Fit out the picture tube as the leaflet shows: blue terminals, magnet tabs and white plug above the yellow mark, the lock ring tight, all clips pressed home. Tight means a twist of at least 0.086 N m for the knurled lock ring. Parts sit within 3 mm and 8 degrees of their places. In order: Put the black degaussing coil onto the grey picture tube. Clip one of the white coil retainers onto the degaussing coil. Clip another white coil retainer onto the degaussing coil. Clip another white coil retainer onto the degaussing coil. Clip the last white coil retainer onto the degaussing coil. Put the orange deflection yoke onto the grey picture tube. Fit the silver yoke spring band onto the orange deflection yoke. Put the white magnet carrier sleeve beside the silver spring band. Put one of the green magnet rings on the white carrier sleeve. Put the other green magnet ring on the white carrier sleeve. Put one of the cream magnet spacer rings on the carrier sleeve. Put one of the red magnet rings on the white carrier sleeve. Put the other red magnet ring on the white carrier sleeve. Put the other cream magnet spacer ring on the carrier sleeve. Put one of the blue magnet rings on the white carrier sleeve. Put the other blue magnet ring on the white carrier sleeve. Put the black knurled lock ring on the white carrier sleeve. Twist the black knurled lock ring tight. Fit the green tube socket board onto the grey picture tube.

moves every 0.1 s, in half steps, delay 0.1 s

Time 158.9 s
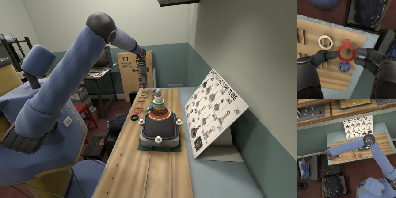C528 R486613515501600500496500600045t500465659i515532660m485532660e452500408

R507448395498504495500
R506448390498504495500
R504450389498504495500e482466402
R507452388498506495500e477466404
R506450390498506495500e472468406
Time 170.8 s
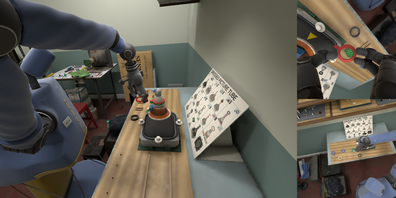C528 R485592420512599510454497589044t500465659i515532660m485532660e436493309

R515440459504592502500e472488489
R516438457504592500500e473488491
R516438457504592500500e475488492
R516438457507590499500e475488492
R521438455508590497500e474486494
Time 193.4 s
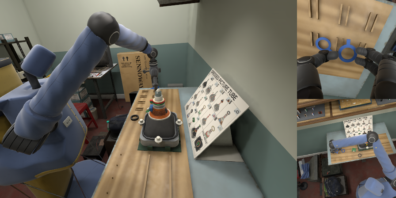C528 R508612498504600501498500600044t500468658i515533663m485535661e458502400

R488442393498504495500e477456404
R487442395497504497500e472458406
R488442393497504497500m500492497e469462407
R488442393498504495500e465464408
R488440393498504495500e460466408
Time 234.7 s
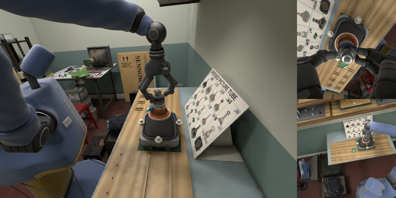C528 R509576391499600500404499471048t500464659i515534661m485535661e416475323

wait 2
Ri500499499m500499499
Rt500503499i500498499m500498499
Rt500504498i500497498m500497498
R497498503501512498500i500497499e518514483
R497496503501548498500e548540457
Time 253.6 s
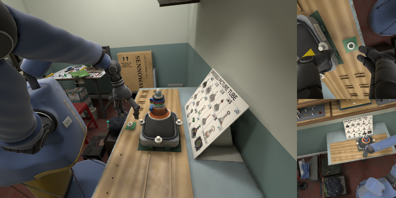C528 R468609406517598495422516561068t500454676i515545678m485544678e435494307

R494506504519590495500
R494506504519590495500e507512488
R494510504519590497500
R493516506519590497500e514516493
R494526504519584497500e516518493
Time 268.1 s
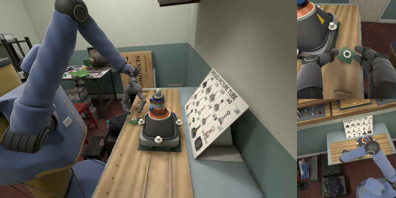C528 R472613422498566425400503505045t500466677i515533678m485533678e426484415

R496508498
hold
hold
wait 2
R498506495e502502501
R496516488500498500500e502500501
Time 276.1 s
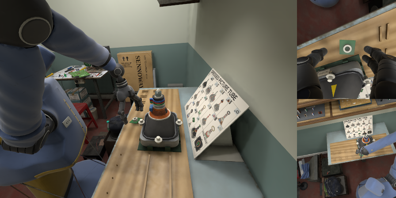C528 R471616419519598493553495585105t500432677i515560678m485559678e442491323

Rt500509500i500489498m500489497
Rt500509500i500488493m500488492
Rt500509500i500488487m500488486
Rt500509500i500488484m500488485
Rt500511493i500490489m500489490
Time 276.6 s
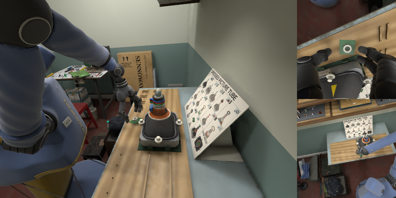C528 R471616419519598493553495585072t500445677i515540671m485540670e442491323

Rt500512488i500497494m500497495
Rt500512484i500498499m500498499
Rt500512488i500497500m500498500
Rt500508494i500499500m500499500
Rt500499504i500497499m500497499
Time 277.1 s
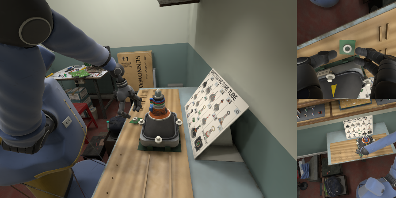C528 R471616419519598493553495585044t500465661i515531660m485531660e442491323

Rt500494504i500499500m500499500
Rt500500498i500499500
hold
Rt500504497
Rt500503499
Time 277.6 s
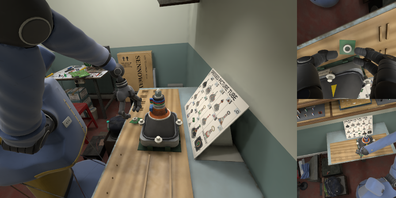C528 R471616419519598493553495585041t500466660i515529660m485529660e442491323

hold
hold
R499500502t500501500
R499506502499500502500
R501514503497500501500
R501520503495500502500
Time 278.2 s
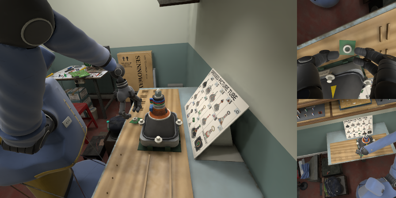C528 R471617419518598493553496585037t500469659i515529660m485529660e442491323

R501520503495500502500
R502518501496500500500
R502518501
R502518501
R502516501
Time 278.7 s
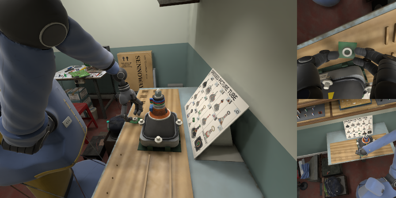C528 R472623419517598490553500585037t500469659i515529660m485529660e447493328

R501514498
R500514500
hold
hold
hold
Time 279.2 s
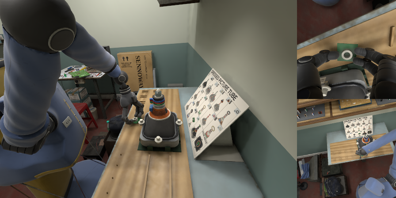C528 R473626419517598490553500585037t500469659i515529660m485529660e449495329

R499500502
R501502503499500502500
R501502503
R499502502
hold
hold
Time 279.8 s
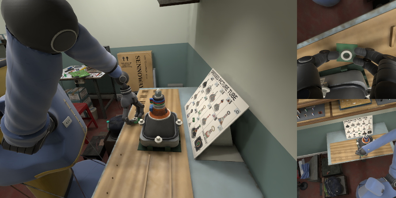C528 R473627419517598489553500585037t500469659i515529660m485529660e450495329

Rt500504500i500496500m500496500
Rt500505500i500495500m500495500
Ri500495500m500495500
Rt500503500i500495500m500495500
Ri500495500m500495500
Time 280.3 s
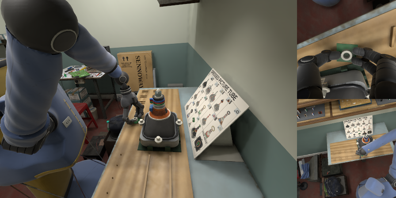C528 R473627419517598489553500585028t500474659i515524660m485524660e450495329

Rt500503500i500495500m500495500
Rt500503500i500495500m500495500
Rt500499500i500495500m500495500
Rt500500499i500499499m500499499
Rt500503498i500499499m500499499
Rt500506497i500498498m500498498
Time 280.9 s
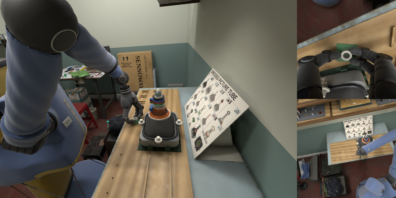C528 R473627419517598489553500585022t500474659i515518660m485518660e450495329

hold
Rt500506498i500496498m500496498
R498498499
hold
hold
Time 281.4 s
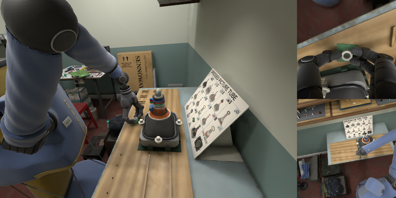C528 R473627419517598489553500585020t500477658i515519660m485519660e450495329

R497498501
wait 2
R497496501
R497492501
R497486503e490492498
R496482505
R496478505498492499500
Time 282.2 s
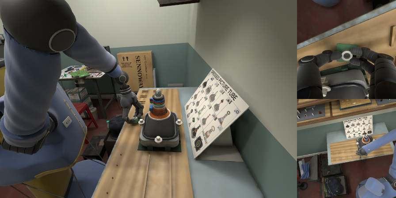C528 R473626418517598489553500585020t500477658i515519660m485519660e449494329

R498474506497484501500
R498470510495472502500
R500470515492462503500
R501472524491454505500e487484516
R505474530491450507500e489484521
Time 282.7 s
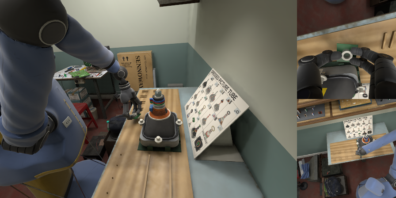C528 R473620420517598489536504593020t500477658i515519660m485519660e446491330

R508476538491448507500e493486532
R514478545491446505500t500504499i500495498m500495498e497488538
R519482549491442501500e498488540
R522486552493438497500e498490540
R524490553492436494500e498490536
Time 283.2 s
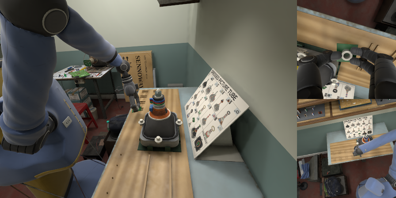C528 R476614430518598489488513598020t500476658i515519660m485519660e443487339

R528492548493434491500e498492532
R533492546493432486500e496492526
R536494543490430483500e495494522
R540496540487428479500e495496522
R542498539485428479500e497496518
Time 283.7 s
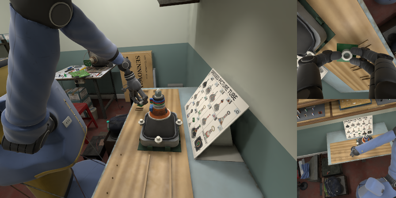C528 R485612443531595496435524572020t500476658i515519660m485519660e442484348

R544498535484430476500e498494516
R546498534481430473500e498496516
R546496534478430469500e499498519
R546496534477432467500e501500518
R545498532474434463500e517510511
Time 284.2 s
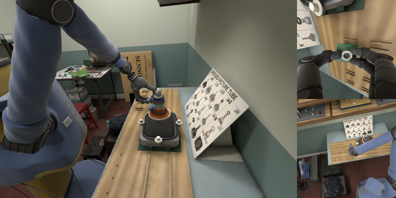C528 R498612453550586506414549515020t500476658i515519660m485519660e440482355

R546500530470436462500e540528503
R546502530468438461500
R546504530467442458500
R542506528464446457500
R539508527462450456500e517510537
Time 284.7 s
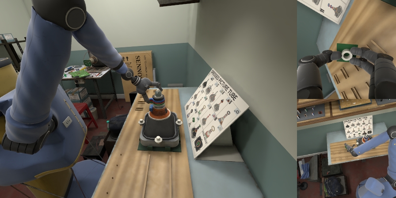C528 R512612461569570518443568454020t500476658i515519660m485519660e446486359

R538510524462454456500e522516535
R536510523463456454500e550542516
R535512521463460454500e556546517
R534514518462466456500e559552515
R528512520462470456500e556554517
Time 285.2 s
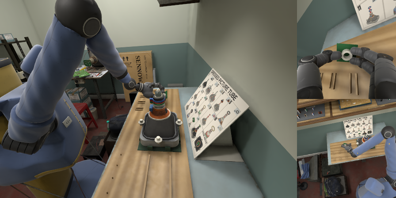C528 R523615467582549529495556417020t500476658i515519660m485519660e454493367

R525514517464474457500e562562508
R522510515465476460500e558560507
R518510514466480462500e556562499
R515508511468484463500e552560500
R513506510472486467500e532540511
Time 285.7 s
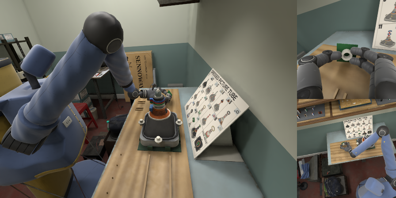C528 R530617472589529536531520407020t500476658i515519660m485519660e467506369

R508502508482492475500e517520518
R502500505492496484500e509512515
hold
R500498500
hold
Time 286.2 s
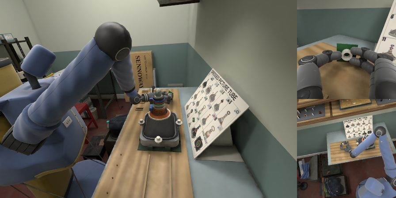C528 R532619473591518538539499408020t500476658i515519660m485519660e472512373

hold
hold
R497504503502500496500
R497508503502498494500
R497512503
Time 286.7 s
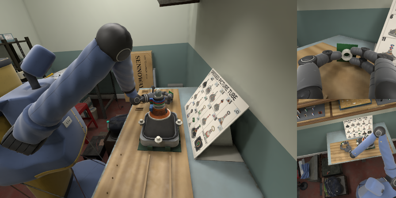C528 R532619473591516539539500408020t500476658i515519660m485519660e472512374

R497508501501500498500
R497508501
R497506501
hold
hold
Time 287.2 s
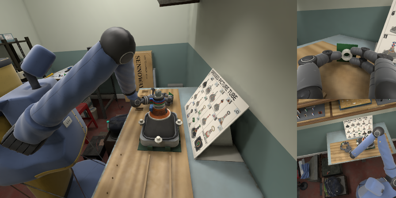C528 R532622473591515539540500408020t500476658i515519660m485519660e474515375

hold
hold
hold
R497500503
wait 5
R496500500
hold
hold
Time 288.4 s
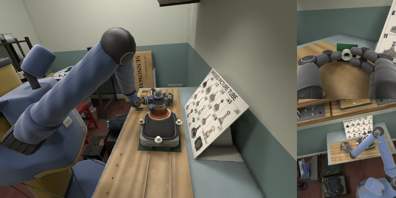C528 R532622473591515539540500408020t500476658i515519660m485519660e474516376

hold
R492498499t500502500i500497499m500497499
R486498497t500499500i500500501m500501500
R479498493t500498500i500502500m500502500
R472496490t500497500i500503500m500503500
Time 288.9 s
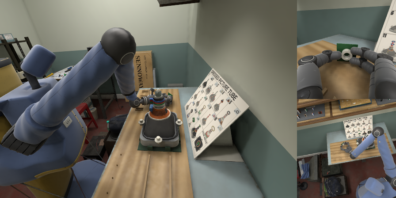C528 R531622472591515539540500408022t500475659i515519660m485520660e474516376

R466494488t500496500i500504500m500504500
R462490487t500493500i500510500m500509500e491494537
R460490486t500492500i500512500m500512500e470474561
R462486487e450456579
R466482488e437448580
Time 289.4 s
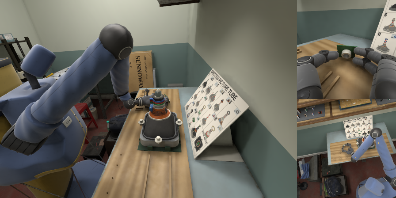C528 R522621468590515540540500408041t500467659i515531660m485530660e471513383

R470480488e431446573
R476480490e439456555
R481478494e453466535
R486482497e464472520
R490484498500502500500e469478513
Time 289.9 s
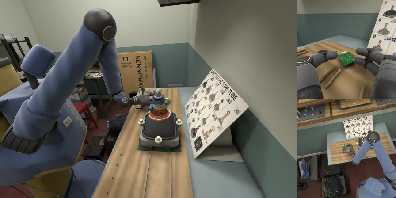C528 R515616466591515540540500408046t500465659i515534660m485534660e456500399

Re482488506
hold
hold
R497498501
hold
Rt500494506i500507506m500506506
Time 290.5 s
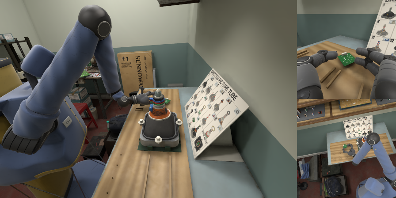C528 R515615465591515539539500408046t500465659i515534660m485534660e451496401

Rt500477517i500524516m500524516
Rt500457519i500544518m500543518
Rt500458511i500546510m500547510
Rt500469501
Rt500484497i500514498m500514498
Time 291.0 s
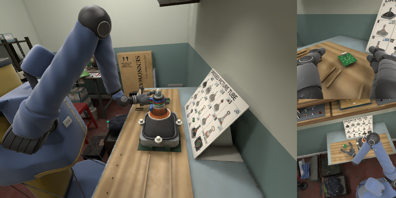C528 R515615466591515539539500408141t500419679i515583679m485583679e451496401

Ri500504499
Rt500497499
R497496501t500505500i500496500m500496500
R497488501497500501500t500513500i500488500m500488500
R499478502496500505500i500488500m500488500
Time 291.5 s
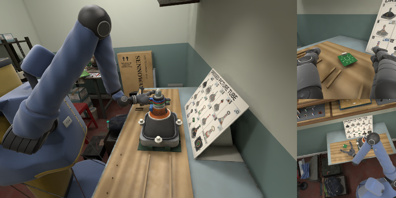C528 R515615466591515539539500408152t500412677i515587678m485587678e451496401

R502476501488500513500t500509500i500489500m500489500e498468389
R501480503482498518500t500506500i500489500m500489500e495466366
R501484509474494526500t500506500i500489500m500489500e500476348
R502488510471492533500t500506500i500489500m500489500e515498342
R505490509470490537500t500507500i500489500m500489500e522512358
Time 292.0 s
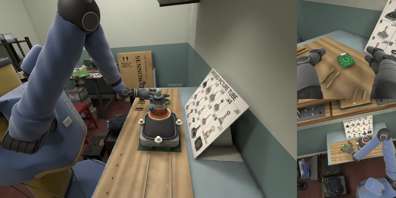C528 R516611466587533535540492409118t500427677i515568678m485568678e449489378

R508494508468490536500t500507500i500489500m500489500e517514390
R508496508468488536500t500508500i500489500m500489500e507510425
R508496508470488537500t500508500i500489500m500489500e503506451
R508496506471488538500t500509500i500488500m500488500e506508470
R510500506471488538500t500509500i500489500m500489500e511510489
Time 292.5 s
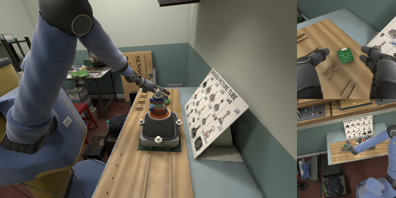C528 R518611467568567528552482417090t500438677i515551678m485551678e450490356

R510502506471486538500t500509500i500495500m500495500e516512504
R510502508474486537500t500509500i500497500m500496500e516512519
R510502506476486538500t500511500
R512504507476486538500t500501499i500496499m500496499
R512506507476484538500t500503499i500494499m500495499
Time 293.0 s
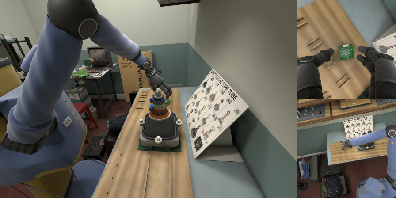C528 R521613468538591516568484429067t500453677i515543678m485542678e453492358

R511508509476484538500i500499500m500499500
R510510508478486537500t500506500i500499500m500499500
R510512508482486534500t500503500i500503500m500503500
R507514505487490527500i500502500m500502500
R503514503494494515500
